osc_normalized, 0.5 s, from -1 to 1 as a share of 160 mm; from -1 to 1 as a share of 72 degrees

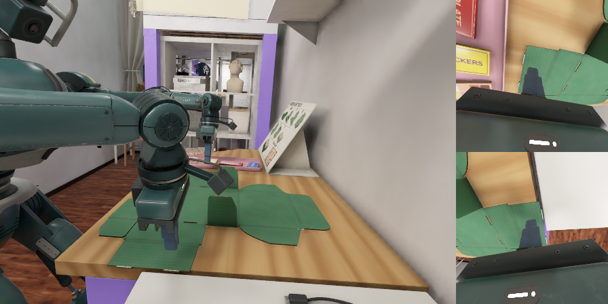R 494 -253 47, 1 23 -97, 0 -97 -23, 0. L 491 249 47, -1 -21 -98, 0 -98 21, 0. Base. Camera 590 -614 285, -3 97 -23, 100 4 5

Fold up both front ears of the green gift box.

[-0.163, -0.145, -0.226, -0.130, -0.001, -0.001, 1.00, -0.165, 0.144, -0.221, 0.130, 0.002, 0.002, 1.00, 0.000, 0.000, 0.000]
